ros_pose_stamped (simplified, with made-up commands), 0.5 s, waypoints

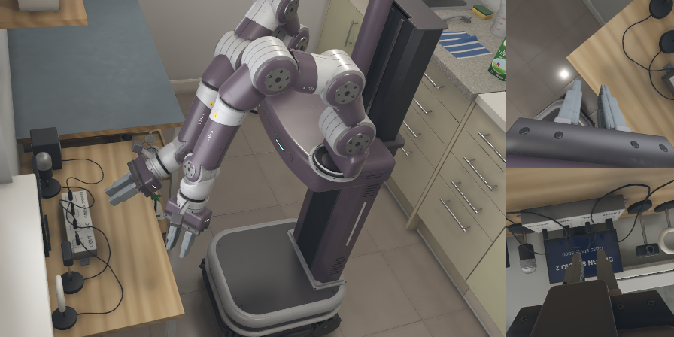R 563 12 739, 85 9 -52, -10 99 0, 22. L 447 232 772, 22 19 -96, 66 -76 0, 27. Base. Camera 694 983 1806, -34 -64 -69, -93 33 15
right_pose: {position: {x: 0.5630, y: 0.0120, z: 0.7391}, orientation: {x: -0.045, y: 0.870, z: 0.025, w: 0.491}}
right_gripper: {position: 0.0223}
left_pose: {position: {x: 0.4472, y: 0.2320, z: 0.7721}, orientation: {x: -0.927, y: -0.346, z: -0.138, w: 0.052}}
left_gripper: {position: 0.0267}
base: {forward: 0.0000, left: 0.0000, turn_left: 0.000}

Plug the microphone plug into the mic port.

finished: true
